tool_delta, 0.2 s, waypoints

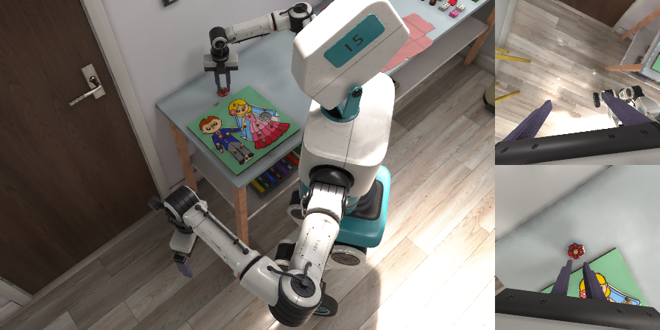R -124 1247 1191, 0 100 2, 100 0 2, 27. L -156 1037 410, 0 100 0, 28 0 96, 128. Base. Camera 1304, -2 84 54, 100 2 0

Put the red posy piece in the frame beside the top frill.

R525493503500498499500 L500500501500500500500
